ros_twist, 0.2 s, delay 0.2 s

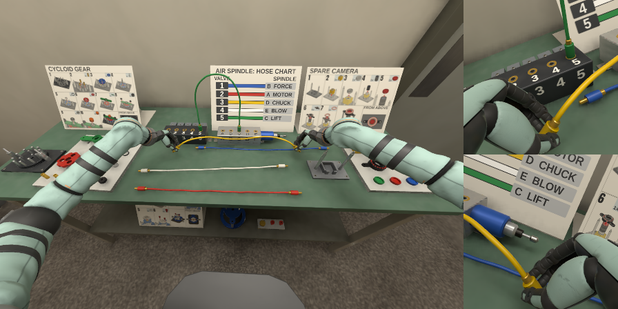R 615 -242 61, 1 43 -90, 99 -12 -5, 11, tips 12 26 104, 18 49 106, 3 49 105. L 591 259 61, 1 -44 -90, -99 -14 6, 11, tips 13 -26 104, 18 -49 105, 3 -49 105. Base. Camera 145 4 516, 67 4 -74, 5 -100 -1

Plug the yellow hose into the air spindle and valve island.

right_twist: {linear: {x: -0.016, y: 0.134, z: 0.069}, angular: {x: 0.47, y: -0.24, z: -0.44}}
right_gripper: {position: 0.000}
right_thumb: {thumb_x: 0.000, thumb_y: 0.000, thumb_z: 0.000}
right_index: {index_x: 0.000, index_y: 0.000, index_z: 0.000}
right_middle: {middle_x: 0.000, middle_y: 0.000, middle_z: 0.000}
left_twist: {linear: {x: 0.046, y: 0.032, z: 0.070}, angular: {x: -0.47, y: -0.28, z: 0.45}}
left_gripper: {position: 0.000}
left_thumb: {thumb_x: 0.005, thumb_y: 0.002, thumb_z: 0.002}
left_index: {index_x: 0.000, index_y: 0.000, index_z: 0.000}
left_middle: {middle_x: 0.000, middle_y: 0.000, middle_z: 0.000}
cmd_vel: {linear: {x: 0.000, y: 0.000}, angular: {z: 0.00}}
